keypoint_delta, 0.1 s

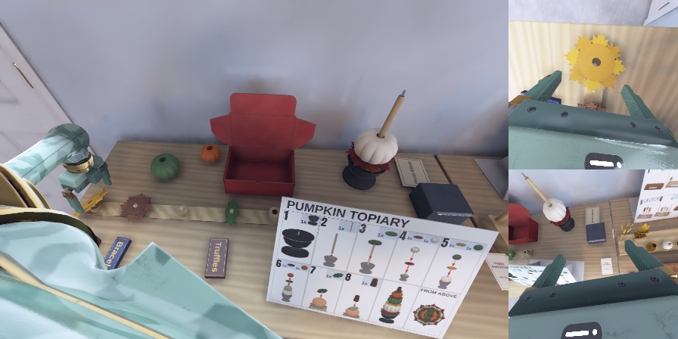R 597 267 207, -1 76 64, 100 0 3, 110. L -495 618 417, -13 98 -13, 22 16 96, 110. Base. Head 33 50. Camera 1476, 0 77 64, 100 0 0

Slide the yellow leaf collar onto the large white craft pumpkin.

R500500500505500500496500500 L498514497500500501500500501
